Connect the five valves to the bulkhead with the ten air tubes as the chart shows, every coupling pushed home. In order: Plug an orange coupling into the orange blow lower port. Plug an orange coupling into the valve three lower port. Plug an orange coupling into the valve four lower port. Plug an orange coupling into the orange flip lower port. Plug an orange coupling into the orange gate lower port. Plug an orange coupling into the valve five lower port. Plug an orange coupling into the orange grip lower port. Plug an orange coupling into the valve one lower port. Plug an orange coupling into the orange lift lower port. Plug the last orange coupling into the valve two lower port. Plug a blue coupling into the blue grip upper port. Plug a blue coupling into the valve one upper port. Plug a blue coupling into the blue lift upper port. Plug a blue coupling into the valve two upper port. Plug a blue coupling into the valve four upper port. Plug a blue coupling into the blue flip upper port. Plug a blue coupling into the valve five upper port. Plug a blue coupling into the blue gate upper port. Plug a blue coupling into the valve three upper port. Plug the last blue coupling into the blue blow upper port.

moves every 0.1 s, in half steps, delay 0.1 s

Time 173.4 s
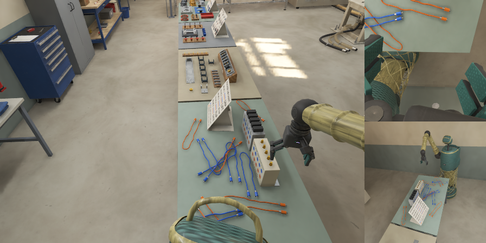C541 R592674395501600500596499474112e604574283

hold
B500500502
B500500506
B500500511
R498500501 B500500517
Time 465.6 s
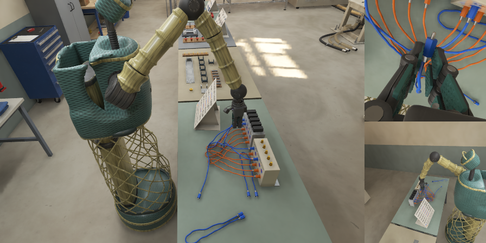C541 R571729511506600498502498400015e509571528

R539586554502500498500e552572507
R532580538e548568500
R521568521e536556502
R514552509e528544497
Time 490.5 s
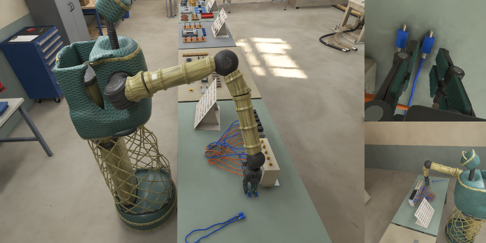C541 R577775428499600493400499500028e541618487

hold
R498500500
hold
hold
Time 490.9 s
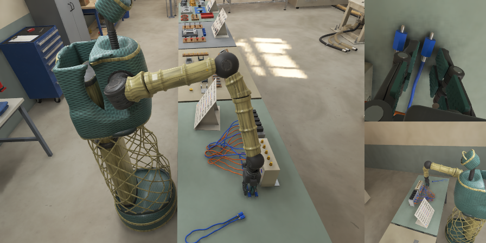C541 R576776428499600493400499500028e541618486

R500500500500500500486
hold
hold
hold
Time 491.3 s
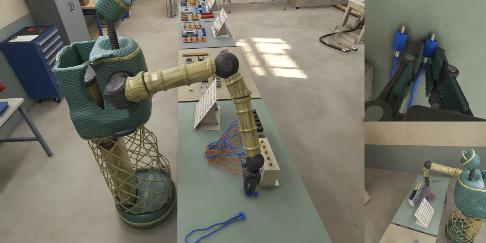C541 R576776428499600493400499500016e541618486

hold
R500500502
R500502502
R500506502
hold
R500508500
R500510500
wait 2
R500504500500500500507
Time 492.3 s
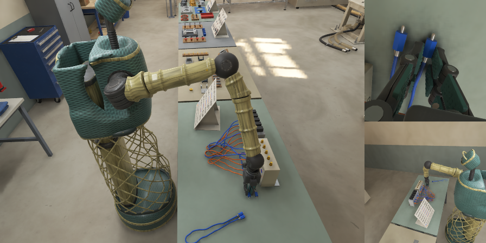C541 R576776428499600493400499500015e541618486

R500500500
R500498500
hold
R498498502
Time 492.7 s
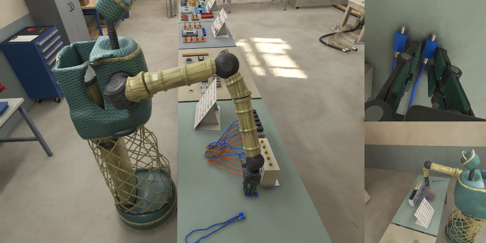C541 R577776428499600493400499500023e541618486

R498502502
R500504500
hold
hold
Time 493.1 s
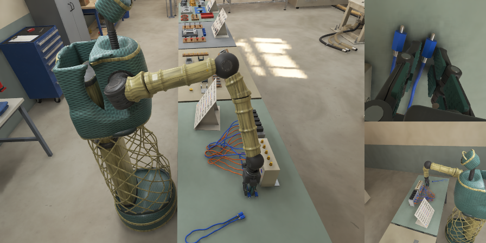C541 R576777428499600493400499500022e541618486

hold
R500500502500500500478
hold
hold
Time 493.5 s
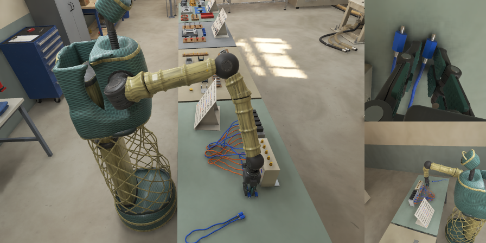C541 R576777428499600493400499500015e541619486

hold
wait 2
R500492498e500500510
R500482494500498500500e498492510
R505462482500490500500e494476496
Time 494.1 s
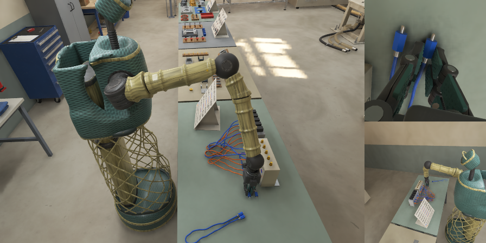C541 R577776428499600493400499500015e541618487

R512444467500482500500e491464482
R519430445500472500500e488456465
R526420425500464502500e485454449
R532412411500458502500e481452437
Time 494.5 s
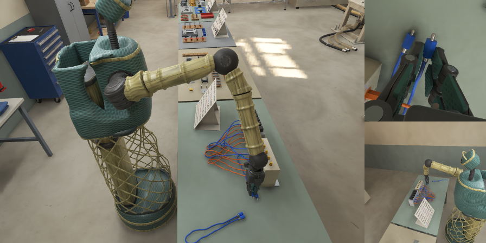C541 R580763418500600493401499483015e538608480

R535410406500454500500e479456433
R533408404500454500500
R531410407500454500500
R528410411500454498500
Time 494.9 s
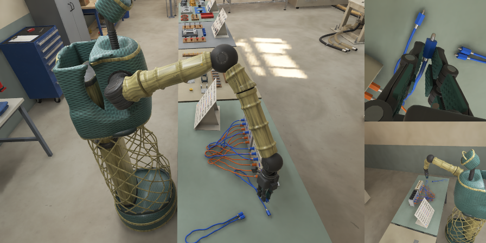C541 R587743398502600494413499451015e533599464

R520410421500456498500
R497408444498460500500
R474404469498464500500e457430480
R446402499500470500500
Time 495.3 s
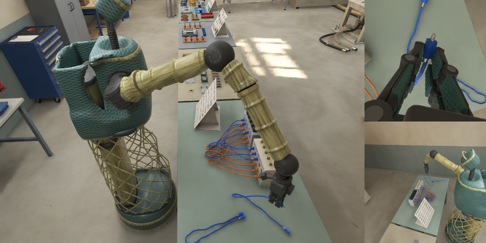C541 R589724383505600495433499426015e524586454

R425400524500474500500
R412402534500476502500
R408402535500476502500
R410404536502476502500
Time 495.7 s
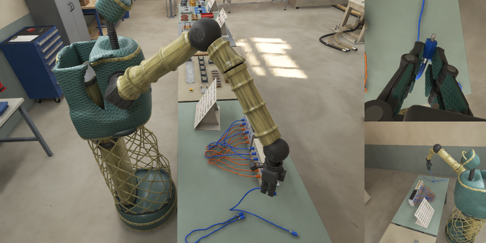C541 R573703387507600495449499414015e507562456

R410404538502476504500e412408532
R410402538502476504500e410414540
R410400538500476502500
R408402535500478502500
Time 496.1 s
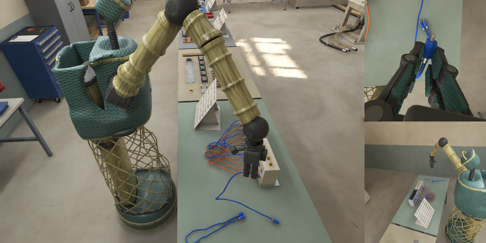C541 R553682394507600496466499406015e486542463

R408404535502478502500
R410404536502476502500
R412404536500476502500e403448565
R412406538500478504500e437466605
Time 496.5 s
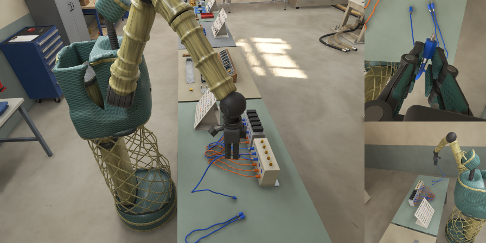C541 R533661401508600498484499401015e462528473

R420414542500478504500e466482626
R445440551502482502500e482496613
R471476559502486502500e486500579
R503522566500492502500
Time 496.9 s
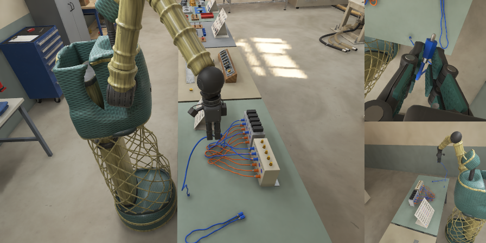C541 R518646411508600498498499400015e454526495

R530556576500496502500
R548576584
R558584591e553522525
R558586591e557526525
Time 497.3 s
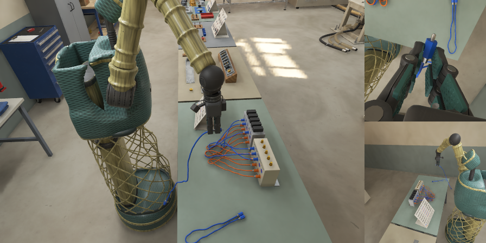C541 R525658427506600498502498400015e463529502

R554586589e557528523
R554586587e557532521
R556588589e559534519
R558588591e561538521
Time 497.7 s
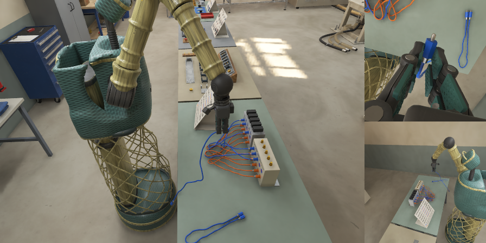C541 R537677446506600498502498400015e476537508

R558588591e563542523
R556586589e563546523
R556586589e563550525
R556586589e561554529
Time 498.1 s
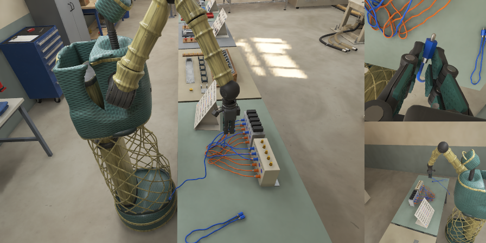C541 R549697465506600498502498400015e490547515

R556588589e560560533
R556588589e559556515
R558588589e558558509
R558588587e555562515
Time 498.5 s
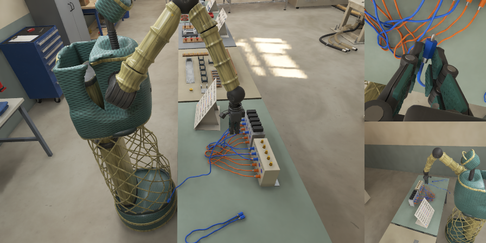C541 R561716485506600498502498400015e503561521

R556588587e555566517
R554586585e553568515
R552586579e551570513
R543584562e547572512
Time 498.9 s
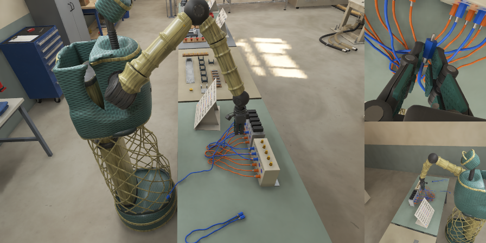C541 R573735503506600498502498400015e514576526

R534578544e539568512
R523566525e534556504
R513550511e526540497
R508530502
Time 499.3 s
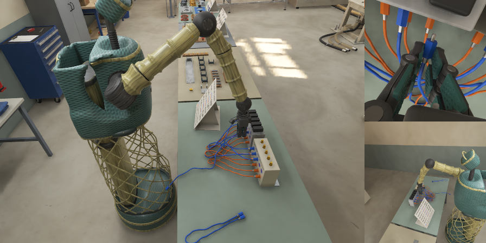C541 R579751511506600499502499400015e522589528

R504514500
R500504500
hold
R500500502
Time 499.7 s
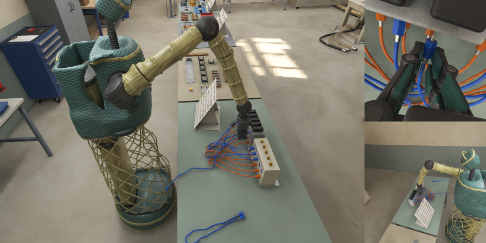C541 R580754511507600499502499400015e523590527

hold
R500500500
hold
hold
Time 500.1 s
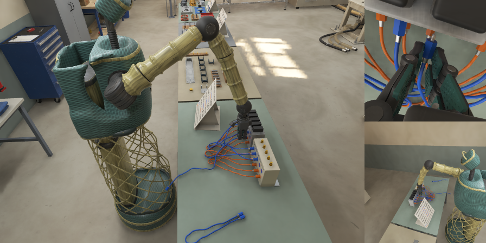C541 R580754511507600499502499400015e523590527

hold
hold
R504498502
R508498502
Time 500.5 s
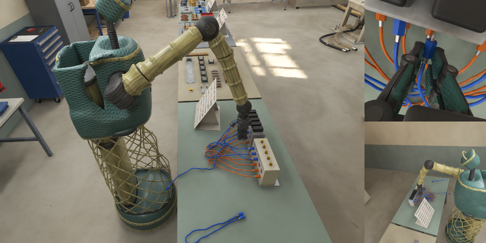C541 R580754511507600499502499400015e523590528

R510500502
R512500501
R512500501500502498500
R510500500
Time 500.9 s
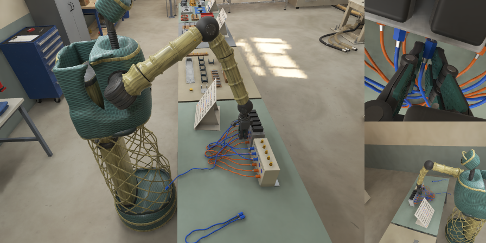C541 R583754512507600499502499400015e523591528

R510500498
R512498499
R516498499
R518498501
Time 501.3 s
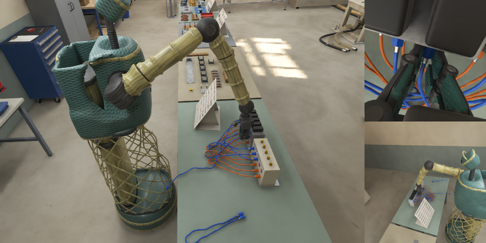C541 R584754512506600499501499400015e524593529

R518498501e502502492
hold
hold
R500500500500500498500
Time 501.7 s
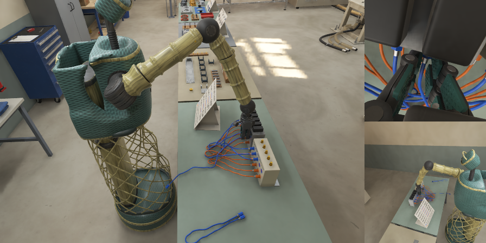C541 R585754512506600499501499400015e524593528

hold
hold
hold
hold
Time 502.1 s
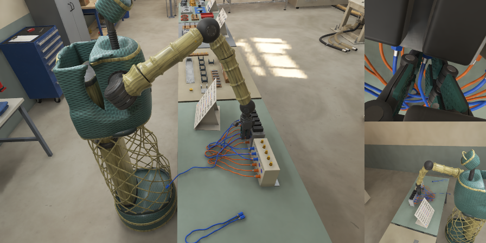C541 R585754512507600499501499400015e524593528

hold
R504498500500500498500
R508500500
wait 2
R502500500
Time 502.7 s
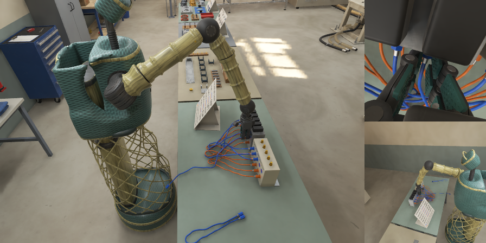C541 R585754512506600499501499400015e524593527

R498500500
hold
hold
R498500500500500500515
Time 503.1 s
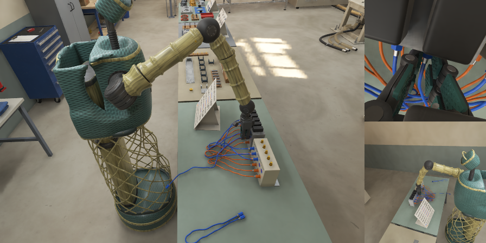C541 R585754512507600499501499400015e524592527

R498500500500500500513
hold
hold
R498494502
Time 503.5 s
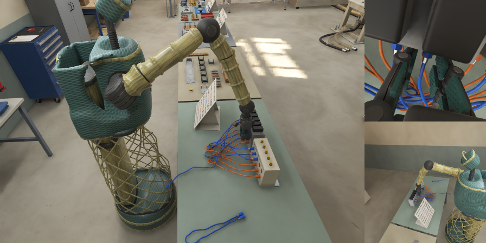C541 R585754512507600499501499400028e524592527

R496488502
R492476500500502500500
R486462497500508500500
R480448495500518500500e474456503
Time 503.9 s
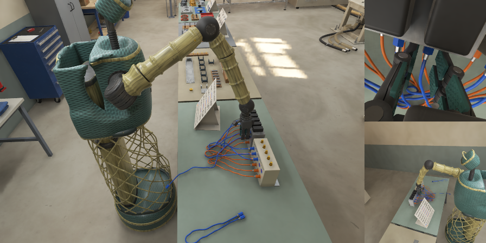C541 R584750512507600499500499400028e521588528

R472442493500532500500e470448497
R469444486500548500500e466450504
R467450482500560502500e466456508
R465454480500566502500e468460502
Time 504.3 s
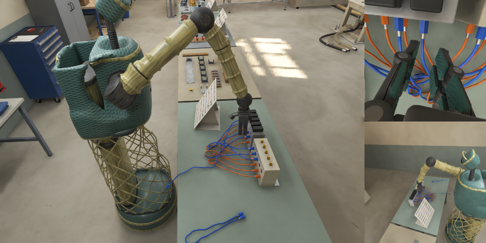C541 R578739509507600497472499404028e514577528

R461458478500570502500e470458497
R453464474500570502500e472462495
R447470469500570500500e474464493
R440478465500570500500e474470497
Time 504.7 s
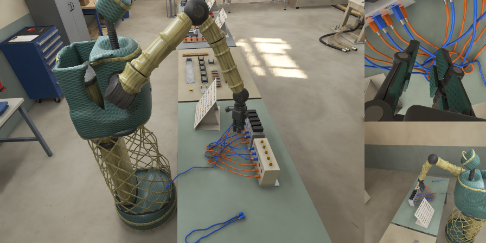C541 R568730504504600494428499431028e508568526

R430482460500570502500e478472495
R426486456500570502500e480474491
R424488454500570502500
R424492456500568502500
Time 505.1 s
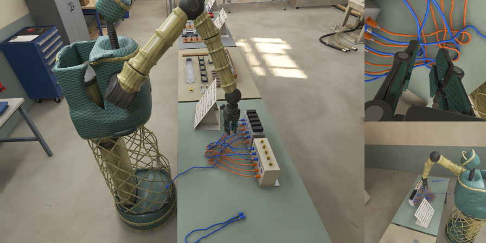C541 R553726495501600493402499478028e503562524

R426494458500570502500e487480483
R428502458500570500500e495484474
R428514458500570500500e505496478
R428526458500570502500e517506475
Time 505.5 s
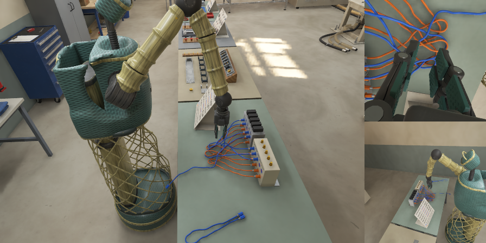C541 R537726485498600494405500530028e502559519

R432534461500570502500e528514457
R432542463498568502500e537516438
R432544463498568502500e538516414
R436542465500564502500e535516394
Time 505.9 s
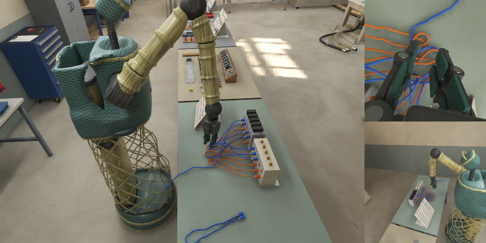C541 R522734477494600496433499574028e509562505

R443536469500556500500e528514377
R455528476500544500500e518510381
R471518485500530500500e507508402
R484510493500516500500e501506440
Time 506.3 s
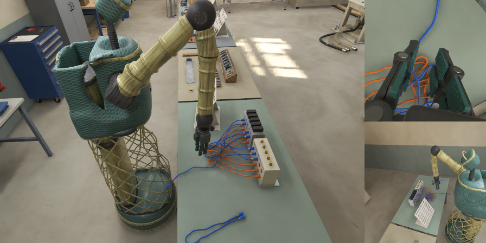C541 R511741470493600499466499594028e513565479

R494502500e501502478
Re502500500
Re502500504
Re500500502
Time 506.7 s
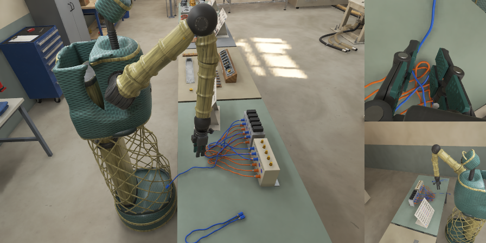C541 R510742470493600499470499595028e514565476

Re500500502
Re500500502
Re500500500
hold
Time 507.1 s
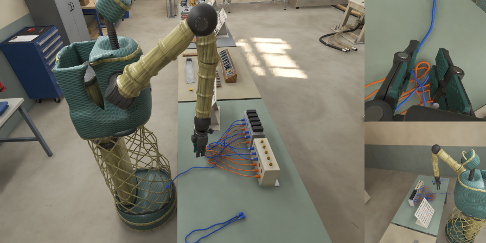C541 R510742470493600499470499595028e513565476

hold
R494508498500500500503
R488514497500498500500
R484520495500494500500
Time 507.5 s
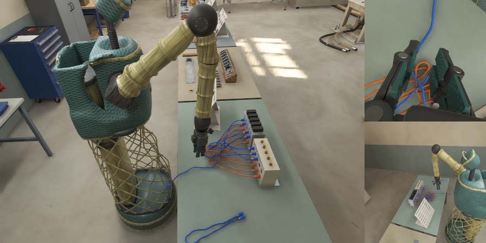C541 R509743470493600499470499595030e513566463

R482528495502492498495e491544355
R478532497502492496500e495556368
R474538497500492494500e501562396
R464554494500488494500e511582402
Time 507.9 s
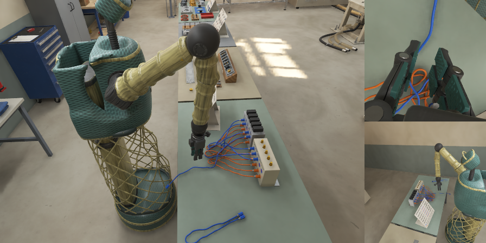C541 R506749468495600499464499593026e512578437

R458568492502486494500e508604388
R459570488504488494500
R463568486502490496500
R472562491
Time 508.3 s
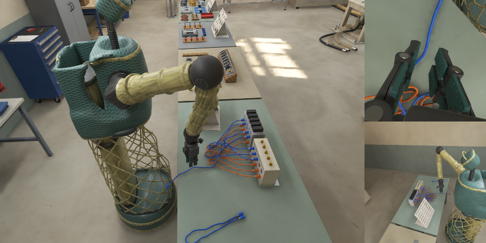C541 R497764466499600501456499590026e514600416

R480554495
R488542497
R492532498
R496520498
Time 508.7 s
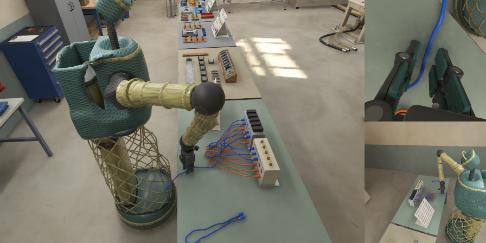C541 R494775465499600501454499589026e515613409

R498512500
hold
hold
hold
